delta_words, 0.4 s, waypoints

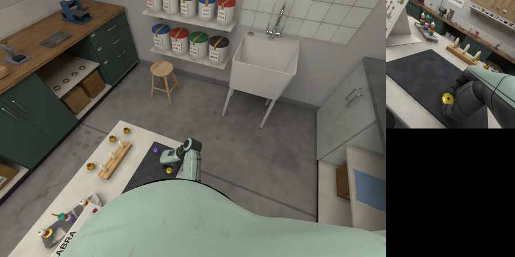R -135 934 356, -4 99 -15, -97 0 23, 15, tips 19 33 148, 20 83 150, 8 52 85, -13 49 76. Base. Camera 953, 0 83 56, 100 0 0

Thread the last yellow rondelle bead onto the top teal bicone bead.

R up 7 close 15t501506499i501494499m500501494r500501496 B500500500
